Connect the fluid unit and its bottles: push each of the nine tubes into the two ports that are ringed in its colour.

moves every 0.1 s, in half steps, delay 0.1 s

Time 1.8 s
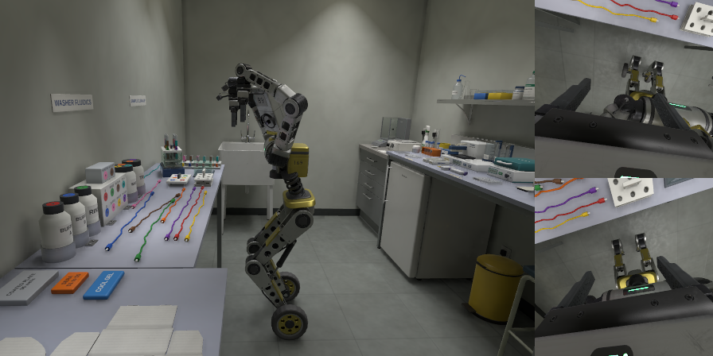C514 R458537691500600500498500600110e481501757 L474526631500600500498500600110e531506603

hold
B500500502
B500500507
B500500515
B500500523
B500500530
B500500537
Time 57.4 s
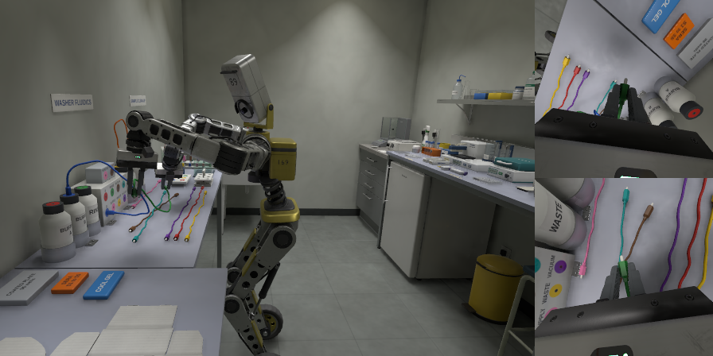C514 R390600602468585542588509547015e417532647 L400571491486599498411487456015e475541478

R481486461494472506500 L458436540531490518500
R481486461495472504500 L454440543531490518500
R478488462495472504500 L450442542533488519500
R477490463495474504500 L447444543533488519500
R478492462494474506500 L444450544531488518500
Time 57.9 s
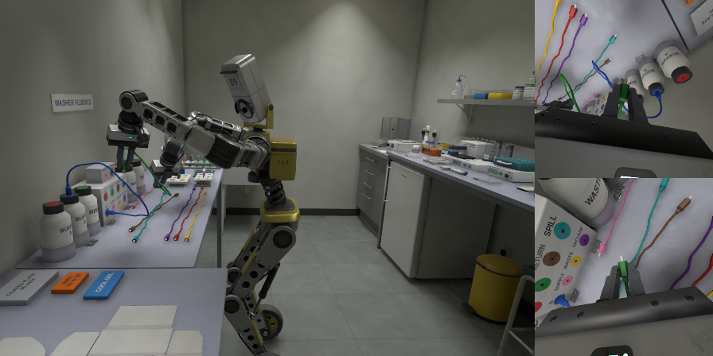C514 R384596591455585528572516568015e418530645 L388554502468591524419487442015e470537480

R477492461494472506500 L441454542531488518500
R477494461495472504500 L438454542531488518500e482488510
R478496462495472504500 L436456541533488519500
R478498462495472504500 L433462539533488519500
R476498462494472506500 L429474537531488518500
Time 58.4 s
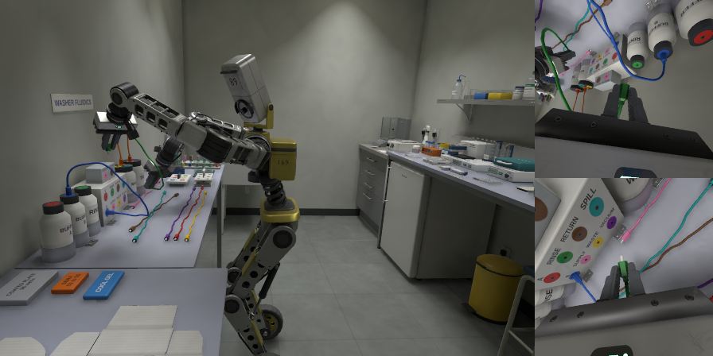C514 R378595581446584511551522583015e418530644 L371541514450574545428493431015e463534483

R476498462492472505500 L424490534528490516500
R476498462494474503500 L424510530524492514500
R474500461495474504500 L430536521513494510500
R476502462495472504500 L439558513
R475502464494472506500 L450570506502500501500
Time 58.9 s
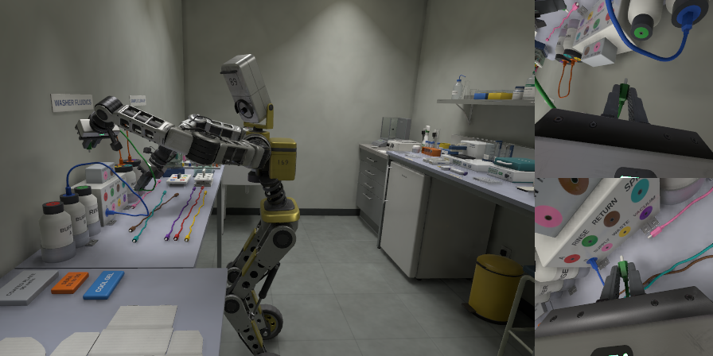C514 R372594570443582492527528592015e417533643 L352544522438558554434499425015e454537487

R475502464494472506500 L459574503
R476502465495472504500 L468574500
R479500469495474504500 L476568497
R484498479495476504500 L483550497e490512506
R489498487495480504500 L489532498
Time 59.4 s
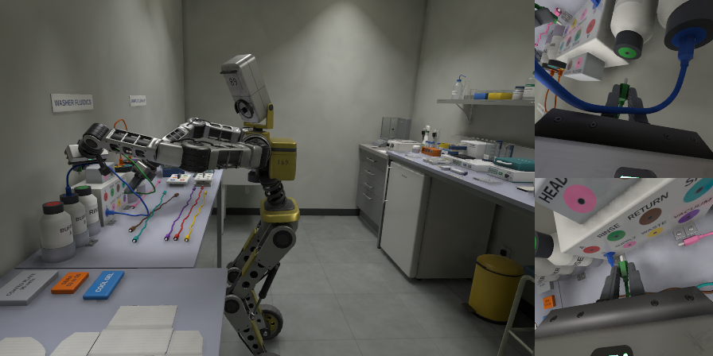C514 R365595561444578474502533594015e416537643 L342563522439557554434500425015e447544490

R494498494498488503500 L496516500
hold
hold
hold
hold
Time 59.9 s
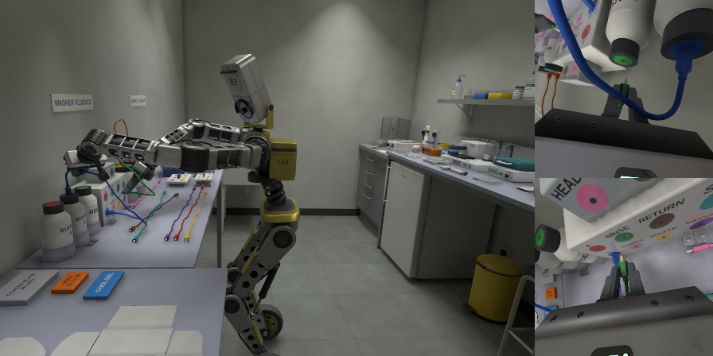C514 R364594560444577468494534594015e416538645 L341567522438557554434499425015e446544491

hold
hold
R491502507 L505508508
R483506513 L509516512
R475506511499500497500 L508524510
